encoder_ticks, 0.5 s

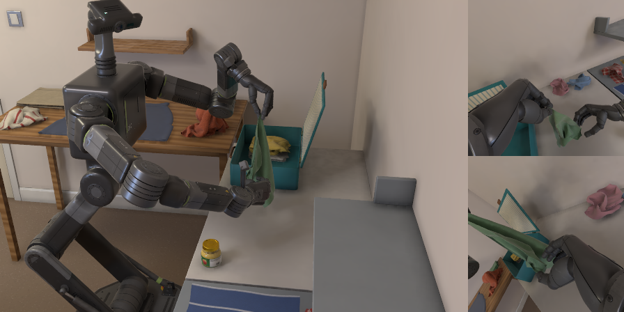R joints 80 45 -110 88 9 29 154, 477 -43 163, -39 90 -21, 91 36 -19, 30, tips 15 24 124, 21 70 125, 4 70 126, -12 70 121, -28 72 109. L joints 69 16 -36 111 41 -107 64, 496 37 357, 9 -35 -93, -100 -4 -8, 0, tips 15 -42 124, 21 -52 126, 3 -45 124, -13 -47 122, -28 -49 109. Torso joints 307. Base. Camera 648 -1471 951, -14 89 -44, 99 16 0
2964,2557,801,3053,2146,2376,3800,30,15,24,124,21,70,125,4,70,126,-12,70,121,-28,72,109,2828,2235,1637,3315,2509,827,2777,0,15,-42,124,21,-52,126,3,-45,124,-13,-47,122,-28,-49,109,307,0,0,2048

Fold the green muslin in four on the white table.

2953,2545,810,3072,2151,2344,3791,30,15,24,124,21,69,125,4,70,126,-12,70,121,-28,72,109,2828,2235,1637,3315,2509,827,2777,0,21,-82,101,19,-26,114,6,-35,119,-13,-47,122,-28,-49,109,307,0,0,2048
